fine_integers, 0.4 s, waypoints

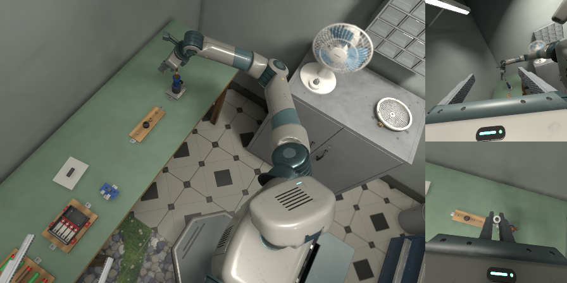R 714 -446 1091, 51 6 -86, 12 -99 0, 15. L 383 259 1531, 30 -95 -7, -91 -26 -32, 128. Base. Camera 218 177 2094, 11 -40 -91, -84 -53 13
71395,-44614,109118,-29890,-1858,-8319,1528,38317,25944,153076,13545,-13780,16062,12800,0,0,0

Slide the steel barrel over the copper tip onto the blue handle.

71256,-53157,110405,-29888,-1841,-8350,15,38308,25898,153078,13544,-13791,16066,12800,-2,8,3
